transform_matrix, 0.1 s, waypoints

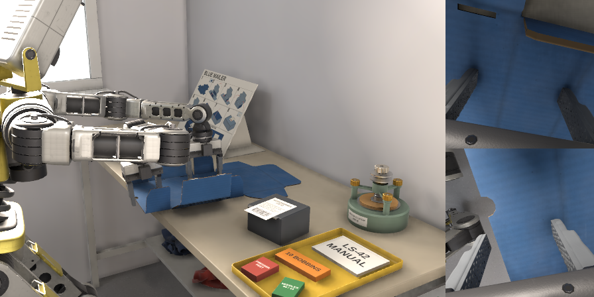R 346 4 14, 9 0 -100, 100 0 9, 70. L 567 90 16, 0 -14 -99, 100 -1 0, 92. Base. Camera -1 -1356 612, 38 87 -31, 92 -40 0
right matrix: 0.001 0.996 0.091 0.346 1.000 -0.001 -0.001 0.004 -0.001 0.091 -0.996 0.014; gripper: 0.070
left matrix: 0.011 1.000 -0.001 0.567 0.990 -0.011 -0.139 0.090 -0.139 0.000 -0.990 0.016; gripper: 0.092
base: 0.000 0.000 0.000

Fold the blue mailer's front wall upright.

right matrix: -0.002 0.996 0.089 0.348 1.000 0.002 0.000 0.004 0.000 0.089 -0.996 0.014
left matrix: 0.009 1.000 -0.001 0.567 0.990 -0.009 -0.141 0.090 -0.141 0.000 -0.990 -0.001; gripper: 0.093
